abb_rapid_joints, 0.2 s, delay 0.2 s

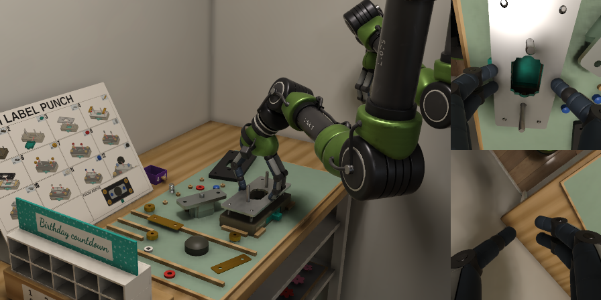R joints 32 -10 129 -44 -111 -111, 292 -440 204, 0 -1 -100, 51 86 -1, 23, tips 0 -21 146, 12 19 147, -12 20 147. L joints -41 -4 102 -26 -69 -136, 415 -12 77, -2 0 -100, 100 0 -2, 64, tips 0 40 145, 12 -42 147, -12 -42 147. Torso joints 747. Base. Camera -110 1019 630, 48 -80 -37, -85 -52 2
T_ROB_R: MoveAbsJ [32.3,-9.6,128.9,-43.7,-110.7,-111.1], vmax, fine, tool0;
T_ROB_R: g_MoveTo 23.1;
T_ROB_R: Set_thumb [0.0,-20.8,145.6];
T_ROB_R: Set_index [11.5,19.3,146.8];
T_ROB_R: Set_middle [-11.5,19.5,146.8];
T_ROB_L: MoveAbsJ [-41.0,-4.3,102.2,-26.3,-68.6,-135.9], vmax, fine, tool0;
T_ROB_L: g_MoveTo 64.1;
T_ROB_L: Set_thumb [0.0,39.6,145.1];
T_ROB_L: Set_index [11.5,-41.6,147.0];
T_ROB_L: Set_middle [-11.5,-41.6,147.0];
Set_torso [747.0];
Set_base [0.0,0.0,0.0];

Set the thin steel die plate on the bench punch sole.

T_ROB_R: g_MoveTo 23.3;
T_ROB_R: Set_thumb [0.0,-21.0,145.7];
T_ROB_R: Set_index [11.5,19.6,146.9];
T_ROB_R: Set_middle [-11.5,19.4,146.9];
T_ROB_L: MoveAbsJ [-40.9,-4.4,99.0,-26.9,-65.5,-134.4], vmax, fine, tool0;
T_ROB_L: g_MoveTo 49.7;
T_ROB_L: Set_thumb [0.0,2.7,133.4];
T_ROB_L: Set_index [11.5,-10.9,140.4];
T_ROB_L: Set_middle [-11.5,-10.9,140.4];
